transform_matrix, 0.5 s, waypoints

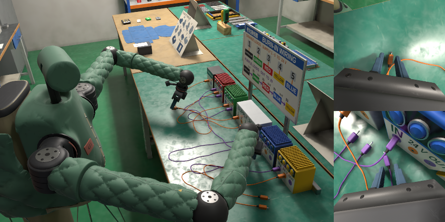R 845 107 25, 19 38 -91, 89 -46 -1, 27. L 495 598 34, -40 13 -91, 31 95 0, 31. Camera 518 -1076 1024, -3 85 -52, 100 -1 -7
right matrix: 0.419 0.888 0.189 0.845 0.804 -0.460 0.377 0.107 0.422 -0.006 -0.907 0.025; gripper: 0.027
left matrix: -0.863 0.306 -0.401 0.495 0.278 0.952 0.129 0.598 0.421 -0.001 -0.907 0.034; gripper: 0.031

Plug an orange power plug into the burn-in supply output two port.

right matrix: 0.416 0.890 0.187 0.853 0.806 -0.456 0.377 0.124 0.420 -0.006 -0.907 0.017
left matrix: -0.862 0.309 -0.402 0.495 0.279 0.951 0.134 0.597 0.424 0.003 -0.906 0.020
